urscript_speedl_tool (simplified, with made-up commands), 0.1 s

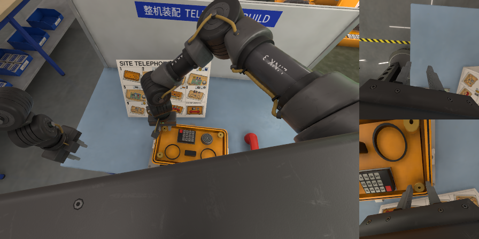R -69 662 286, 0 100 0, -100 0 0, 34. L -383 588 155, 0 100 0, 28 0 96, 40. Base. Camera 1560, 0 90 45, 100 0 0

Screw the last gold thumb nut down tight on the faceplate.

right: speedl(in_tool([0.000, 0.000, 0.000, 0.00, 0.00, 0.51]), a=5)
right: rq_move(178)
left: speedl(in_tool([0.000, 0.000, 0.000, 0.00, 0.00, 0.00]), a=5)
left: rq_move(161)
set_base([0.000, 0.000, 0.00])
